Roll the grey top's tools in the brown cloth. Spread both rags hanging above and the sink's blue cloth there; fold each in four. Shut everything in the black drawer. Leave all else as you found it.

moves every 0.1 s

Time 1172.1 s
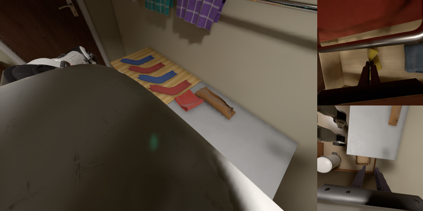C555 R620567240511599509576486563034e609518161 L425690389485594531563534430004e428557342 E550555

L509515488
L510515488
L510515489
L510515488
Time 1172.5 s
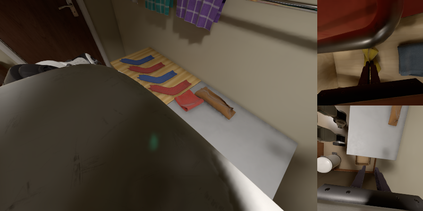C555 R620567240511599509576486563034e609518161 L429697383485594531563534430004e430562341 E550555

L509514488
L509513489499500499500
L509512490498500498500
L507509492
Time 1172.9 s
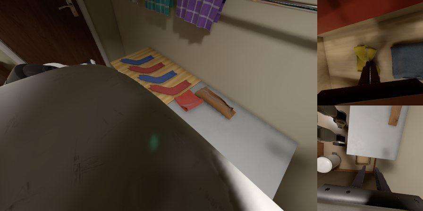C555 R620567240511599509576486563034e609518161 L433703378486594530563532429004e432567339 E550555

L506507493499501499500
L503504496
hold
hold
hold
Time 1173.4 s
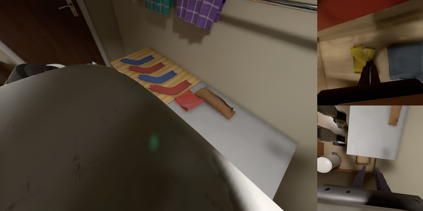C555 R620567240511599509576486563034e609518161 L435705376487595529563531428004e433569339 E550555

L500503499498500499500
L501504499496500498510
L503503498496500498500
L504501496496500498524
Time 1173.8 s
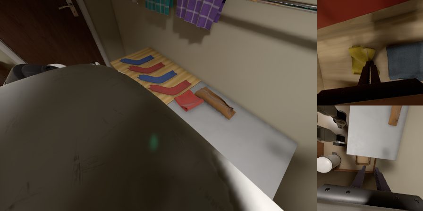C555 R620567240511599509576486563034e609518161 L435706376490596525563526427014e435569339 E550555

L504500494495500498500
L504500495495500497514
L504500495495501497500e506497503
L503499496496501498500e501498501
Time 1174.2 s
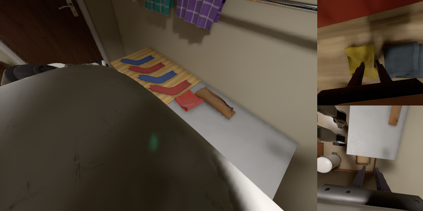C555 R620567240511599509576486563034e609518161 L437707374494598518564518425042e439568341 E550555

L503498496497500498500e497497501
L505496495497500498500
L504494494497500498500
L505494494498500497504
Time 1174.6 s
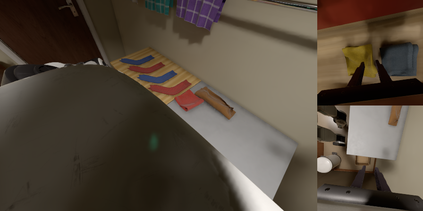C555 R620567240511599509576486563034e609518161 L439705372497599514564513424042e437566342 E550555

L504485495498500498500e489484504
L502473494499500499506e483471506
L498467495499500500500e476467503
L495467496499500501508e472471498
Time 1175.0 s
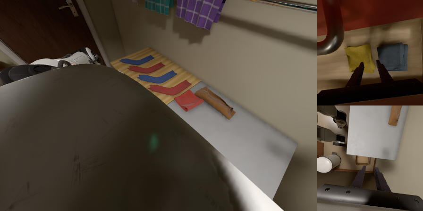C555 R620567240511599509576486563034e609518161 L439695370498599512564510424048e429556343 E550555

L493468498
L492470498
L495479498499500500500
hold
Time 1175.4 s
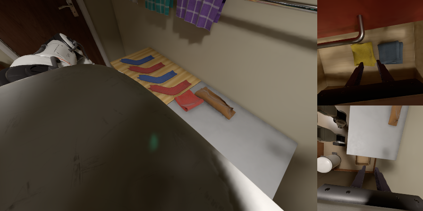C555 R620567240511599509576486563034e609518161 L436683369497599512564511424050e420545341 E550555

hold
hold
L501492498499500501500
L503482495
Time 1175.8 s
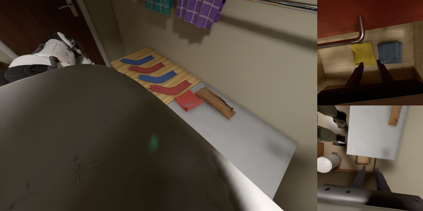C555 R620567240511599509576486563034e609518161 L437681368497599510564510424050e419544341 E550555

L504474493498500501500
L505469491497500501503
L507463490496500501500
L507460489496500502500
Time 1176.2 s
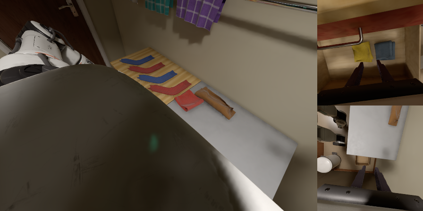C555 R620567240511599509576486563034e609518161 L439667365495600507564508423053e411535337 E550555

L508458488496500502500
L508458489496500501500
L509458489495500502500
L510459490495500502500e488492487
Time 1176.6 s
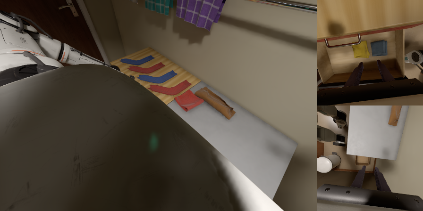C555 R620567240511599509576486563034e609518161 L442650361493600502563506423053e403528330 E550555

L512459491495501502500e488496487
L513458492495501502500e494498492
L513459492494500503500e496498496
L514461492494500503500
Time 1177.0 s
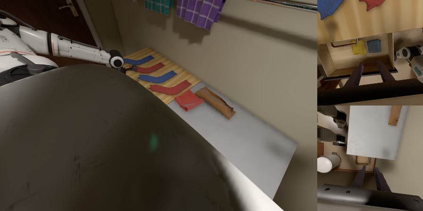C555 R620567240511599509576486563034e609518161 L448629356489599494563503422053e399526325 E550555

L519465493495501502500
L525470493496501502500
L533477495499501501500
L538483495
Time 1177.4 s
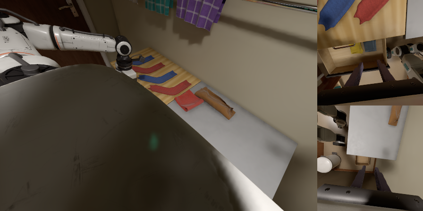C555 R620567240511599509576486563034e609518161 L458616354486599491561501421053e402528329 E550555

L541487496501501499500
L543489496501502499500
L544492496501502499500
L544494496502501498500
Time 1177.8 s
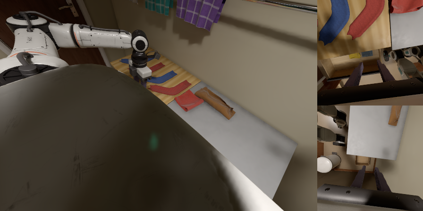C555 R620567240511599509576486563034e609518161 L477611352487599493559502420053e414533339 E550555

L544496496503501498500
L544498496503502498500
L545500496503502497500
L545500496503501497500
